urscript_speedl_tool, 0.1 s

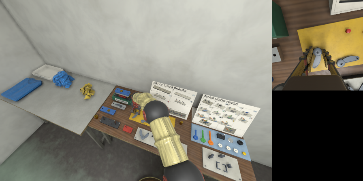R 11 944 559, 3 100 7, 88 1 -48, 32. Base. Camera 975, 0 74 68, 100 0 0

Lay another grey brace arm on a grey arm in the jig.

speedl(in_tool([0.007, -0.004, -0.018, 0.00, 0.00, 0.00]), a=5)
rq_move(255)
set_base([0.000, 0.000, 0.00])
